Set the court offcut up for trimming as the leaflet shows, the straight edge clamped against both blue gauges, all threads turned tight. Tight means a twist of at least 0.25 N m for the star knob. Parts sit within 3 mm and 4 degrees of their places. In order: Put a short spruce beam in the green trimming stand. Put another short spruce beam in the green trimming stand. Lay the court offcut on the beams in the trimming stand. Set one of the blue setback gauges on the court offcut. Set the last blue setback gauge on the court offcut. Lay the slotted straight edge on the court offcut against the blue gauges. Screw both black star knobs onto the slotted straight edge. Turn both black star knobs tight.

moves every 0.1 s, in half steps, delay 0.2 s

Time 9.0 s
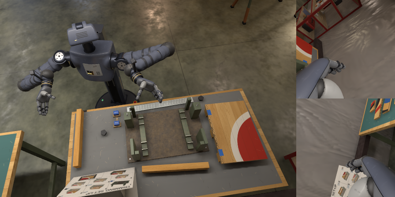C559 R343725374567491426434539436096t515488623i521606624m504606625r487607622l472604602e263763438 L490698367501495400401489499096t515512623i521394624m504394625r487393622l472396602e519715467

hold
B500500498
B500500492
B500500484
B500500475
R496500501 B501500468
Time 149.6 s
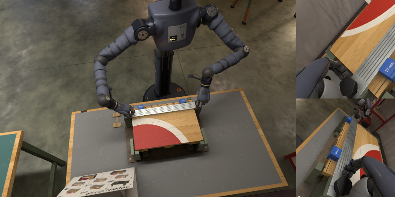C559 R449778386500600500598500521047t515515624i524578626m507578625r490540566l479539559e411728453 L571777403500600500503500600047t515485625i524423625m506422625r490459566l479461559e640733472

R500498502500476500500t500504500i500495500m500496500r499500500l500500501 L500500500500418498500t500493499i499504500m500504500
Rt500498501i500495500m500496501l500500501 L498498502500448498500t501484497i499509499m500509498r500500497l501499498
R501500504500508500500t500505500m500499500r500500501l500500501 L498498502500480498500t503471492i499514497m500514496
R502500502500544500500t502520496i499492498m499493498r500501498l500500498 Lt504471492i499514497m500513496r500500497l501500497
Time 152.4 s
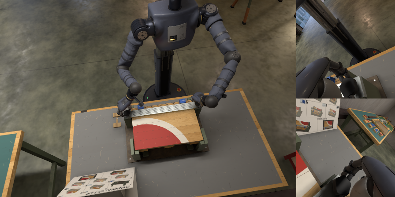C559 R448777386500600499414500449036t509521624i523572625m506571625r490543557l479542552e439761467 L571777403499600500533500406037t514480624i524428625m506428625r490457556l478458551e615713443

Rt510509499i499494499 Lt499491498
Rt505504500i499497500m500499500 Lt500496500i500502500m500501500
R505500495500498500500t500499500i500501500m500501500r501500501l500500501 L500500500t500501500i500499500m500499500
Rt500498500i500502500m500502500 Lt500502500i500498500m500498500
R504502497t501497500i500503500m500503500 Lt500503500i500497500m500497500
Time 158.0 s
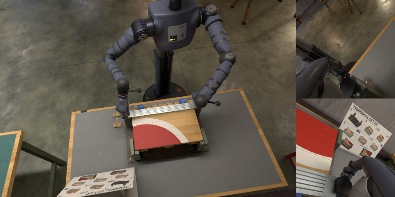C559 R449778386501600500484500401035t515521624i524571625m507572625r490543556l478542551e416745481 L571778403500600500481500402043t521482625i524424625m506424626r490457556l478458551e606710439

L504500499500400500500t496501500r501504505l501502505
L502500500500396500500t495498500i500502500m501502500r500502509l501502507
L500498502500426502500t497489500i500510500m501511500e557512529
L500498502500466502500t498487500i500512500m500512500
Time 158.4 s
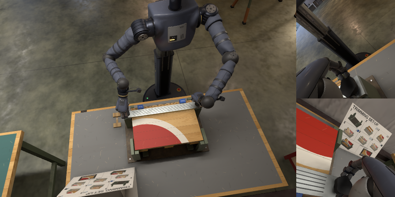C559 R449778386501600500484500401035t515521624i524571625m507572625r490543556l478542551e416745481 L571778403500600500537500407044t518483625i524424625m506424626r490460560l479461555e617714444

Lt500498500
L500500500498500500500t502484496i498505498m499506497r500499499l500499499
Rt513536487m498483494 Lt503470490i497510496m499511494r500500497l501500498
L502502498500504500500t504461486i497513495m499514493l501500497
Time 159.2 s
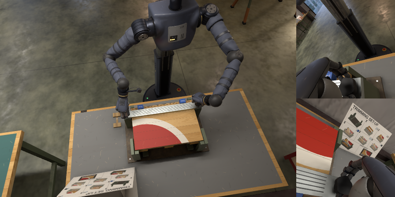C559 R449778386501600500484500401035t515521624i524571625m506571625r490543556l478542551e416745481 L571778403499600500547500412035t517478624i523428625m505428625r490460563l479461556e616714444

L504498501500552498500t494465488i499520495m501514495r500500497l500500498
L506498501500522500500t491465488l500500498
Lt488465488r500499497l500499498
hold
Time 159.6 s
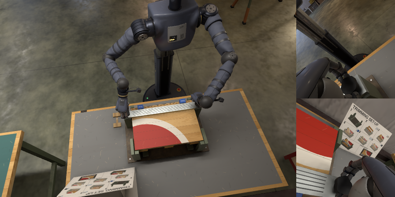C559 R449778386501600500484500401035t517521625i524571625m506571625r490543556l478542551e416745481 L570778403500600500507500400033t526478624i522427625m505431625r490460559l479460553e610712440

Rt510532490i497483496m499486495 L508498500500504498500t492468489i499519495m501512495
Rt505515497i499492498m500493498 Lt495486497i500509498m501506498r500500501
Rt500499500i500501500m500501500 Lt500501500i500499500m500499500r500501501l500501501
Rt500498500i500502500m500502500 Lt500502500i500498500m500498500
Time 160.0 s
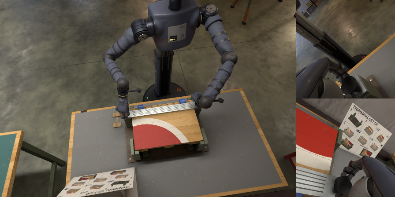C559 R449778386501600500484500401035t517521625i524571626m506571625r490543556l478542551e416745481 L570778403499600500506500400034t525478624i522427626m505431625r490459557l478459552e609712440

Rt500498500i500503500m500503500 Lt500503500i500497500m500497500
Rt500497500i500504500m500504500 L506500501t500503500i500497500m500497500
Rt500491499i500509499m500509500r500499502l500499501 Lt496509500i500491500m501490500r500500502l501500502
Ri499508500r500500504l501498505 Lt493509500i501493500m501488499l500500502
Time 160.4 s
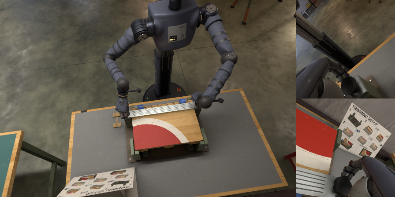C559 R449778386501600500483500401041t516518625i524574626m506574625r490543556l478542551e416745481 L571777403500600500505500400040t525481625i522424626m505428626r490460558l478460553e610712440

Rt499495500r500499504l500499504 Lt492506500i501496500r500499505l500501505
Rr500498506l500499503 Lt494502500m501497500r500500504
Rt499501500r500498505l501498503 Lt496500500r500501503l501500504
Rr500499504l501498503 Lr500500502l501500502
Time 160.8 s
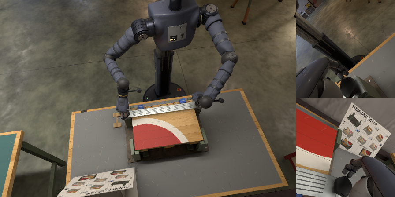C559 R449778386501600500483500401057t516510624i524582626m506582625r490542560l478540555e416745481 L571778403500600500505500400058t518489625i523417626m505416625r490460562l478461556e610712440

Lm500501500r500500502l501500502
Rr500500502l500500502 Ll500500501
L500498500r500500502
R500486500 L500486500
R500466500l500501501 L500466500
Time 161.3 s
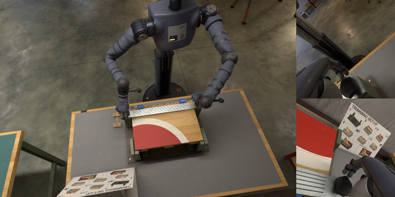C559 R449778386501600500483500401056t515511624i523582626m506582625r490540565l479538558e416745481 L571778403500600500505500400057t516489625i523417626m506417625r490460565l479461559e610712440

R498452502 L501452504e513466493
R495446507500496500500 L502446508500502500500e517454494
R487450517500490500500 L504450522500510500500e524458499
R477460529500482500500 L506460538500520500500e532458506
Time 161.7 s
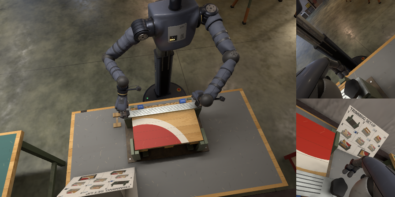C559 R449770386501600500483500401056t515511624i523582626m506582625r490540566l479539559e414742479 L571770403500600500504500400057t516489625i523417626m506417625r490460566l479461560e613705440

R469468539500474500500e488484549 L506468552500526500500e532462508
R462470544500470500500e491488557 L508472558502528500500e533464510
R459474549500468500500 L508474562502530500500e528454509
R459474551500466500500e498488560 L509474564500534500500e524440509
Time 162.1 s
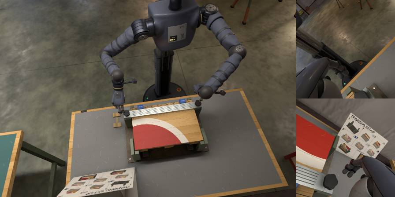C559 R443761393501600500499500400056t515511624i523582626m506582625r490540566l479539560e411738488 L572761412500600499489499401057t516489625i523417626m506417625r490460566l479461560e620696441

R462476544500470502500e503488534 L510476557502530500500e520448510
R470482535500478502500e503488534 L508480547502522500500e516470509
R484490522500486500500 L504490528502514500500e507490505
R493496507e500494508
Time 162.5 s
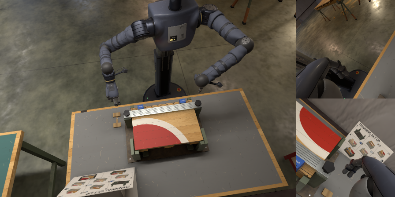C559 R434756403500600500522500402056t515511624i523582626m506582625r490540566l479539560e411737499 L574756425500600500466500406057t516489625i523417626m506417625r490460566l479461560e625686444

hold
L500500498
hold
hold
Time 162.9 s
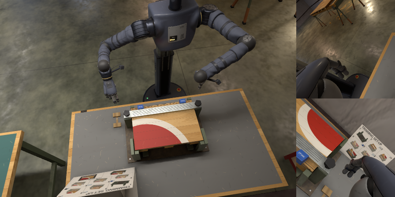C559 R433755405500600500526500403056t515511624i523582626m506582625r490540566l479539560e411736500 L574755427500600500462500407057t516489625i523417626m506417625r490460566l479461560e625685444

hold
R502498502 L500498502
hold
R500500500
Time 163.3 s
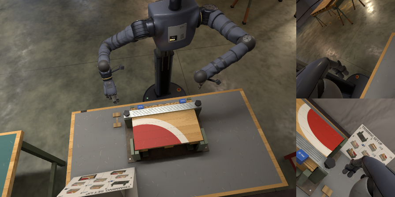C559 R433755405500600500526500403056t515511624i523582626m506582625r490540566l479539560e411736500 L574755427500600500463500407057t516489625i523417626m506417625r490460566l479461560e625685444

hold
hold
hold
hold
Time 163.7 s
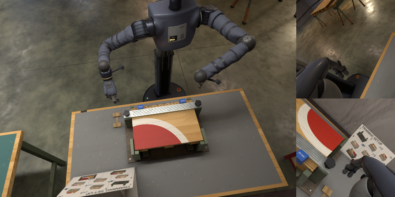C559 R433755405500600500526500403056t515511624i523582626m506582625r490540566l479539560e411736500 L574755428500600500463500407057t516489625i523417626m506417625r490460566l479461560e625685444

hold
hold
hold
hold
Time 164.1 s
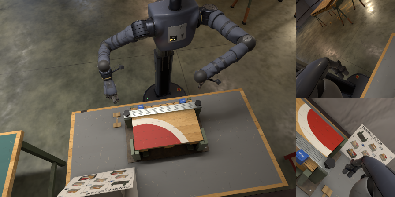C559 R433755405500600500526500403056t515511624i523582626m506582625r490540566l479539560e411736500 L574755428500600500463500407057t516489625i523417626m506417625r490460566l479461560e625685444

done
